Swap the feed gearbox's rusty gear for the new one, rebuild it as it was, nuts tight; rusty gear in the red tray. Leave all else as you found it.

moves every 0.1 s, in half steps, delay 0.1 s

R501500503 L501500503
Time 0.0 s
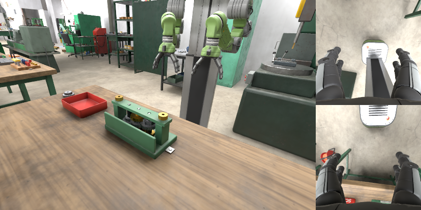C526 R514553488500600500589500455126t518426647i518574647m482574647r482426647e531518558 L569553459500600500411500545126t518574647i518426647m482426647r482574647e617518513

R501494503 L501494503
R501480503e500480500 L502480501e500480500
R502464501e500464500 L502464501e500464500
R500452500e500458500 L499450502e500458500
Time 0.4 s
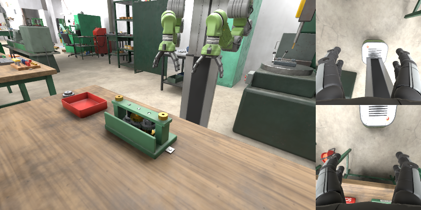C526 R514549488500600500589500455126t518426647i518574647m482574647r482426647e531514558 L570549459500600500411500545126t518574647i518426647m482426647r482574647e617514513

R499450502e500458500 L501450503e500458500
R501450503e499458502 L502452501e502458501
R502456501e500458500 L501458503e500458500
R502470501e500466500 L499470502e500466500
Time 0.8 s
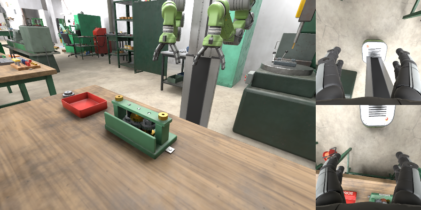C526 R514538488500600500589500455126t518426647i518574647m482574647r482426647e531504558 L570538459500600500411500545126t518574647i518426647m482426647r482574647e617504513

hold
hold
hold
hold
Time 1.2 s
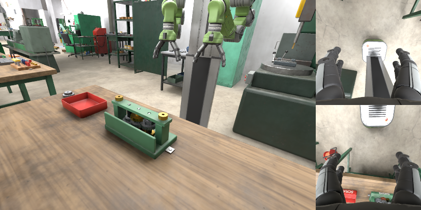C526 R514537488500600500589500455126t518426647i518574647m482574647r482426647e531502558 L569537459500600500411500545126t518574647i518426647m482426647r482574647e617502513

R500498500500504500500 L500498500t500499500i500501500m500501500r500499500
R495498485500522500500t500506500i500494500m500494500r500506500 L492498488500506500500t500494500i500506500m500506500r500494500
R490500466500544500500t500512500i500489500m500489500r500511500 L479498472500512500500t500488500i500512500m500512500r500488500
R483502444500570500500t500511500i500489500m500489500r500511500 L465500452500520500500t500489500i500511500m500511500r500489500
